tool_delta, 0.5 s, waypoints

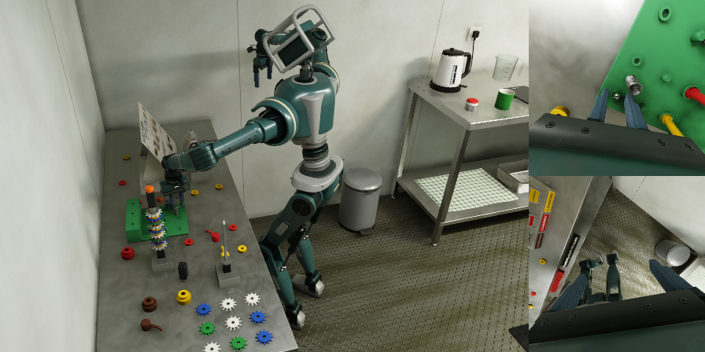R -7 805 2019, 0 100 0, 49 0 87, 110. L -363 1128 1469, 0 100 0, -88 0 -47, 28. Base. Camera 1157, 0 56 83, 100 0 0

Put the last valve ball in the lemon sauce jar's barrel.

R500500500 L500500505500500500480
